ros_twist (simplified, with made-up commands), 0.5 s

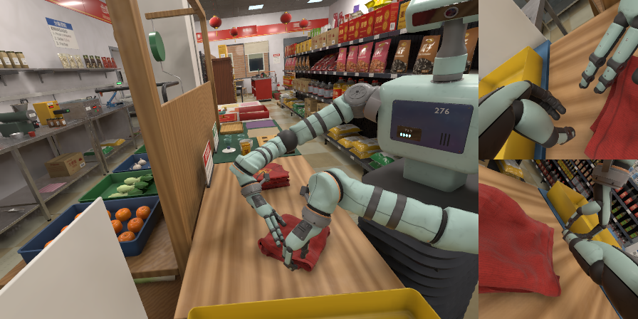R 557 -149 870, 1 6 -100, 9 99 6, 23, tips 46 87 62, 22 117 86, 3 129 86. L 559 -6 881, -12 -7 -99, -99 -6 12, 22, tips 13 -22 104, 17 -56 105, 3 -57 105. Base. Camera 842 330 1333, -39 -84 -37, -89 45 -10

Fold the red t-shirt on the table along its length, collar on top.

right_twist: {linear: {x: 0.026, y: -0.005, z: 0.011}, angular: {x: -0.10, y: 0.03, z: -0.45}}
right_gripper: {position: 0.024}
right_thumb: {thumb_x: 0.000, thumb_y: 0.000, thumb_z: 0.000}
right_index: {index_x: 0.000, index_y: 0.003, index_z: -0.003}
right_middle: {middle_x: 0.000, middle_y: 0.000, middle_z: 0.000}
left_twist: {linear: {x: 0.000, y: 0.000, z: 0.000}, angular: {x: 0.00, y: 0.00, z: 0.00}}
left_gripper: {position: 0.022}
left_thumb: {thumb_x: 0.000, thumb_y: 0.000, thumb_z: 0.000}
left_index: {index_x: 0.000, index_y: 0.000, index_z: 0.000}
left_middle: {middle_x: 0.000, middle_y: 0.000, middle_z: 0.000}
cmd_vel: {linear: {x: 0.000, y: 0.000}, angular: {z: 0.000}}
